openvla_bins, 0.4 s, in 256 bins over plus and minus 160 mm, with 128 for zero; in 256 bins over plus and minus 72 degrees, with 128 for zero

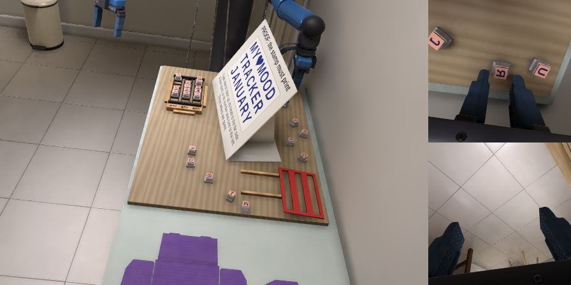R -397 -424 1463, -26 84 47, 83 45 -34, 94. L 299 -221 1454, -13 73 67, 8 -66 74, 28. Base. Camera 839, 12 -73 -67

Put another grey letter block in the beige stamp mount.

128 128 128 128 128 128 255 126 142 142 128 128 128 76 128 128 128
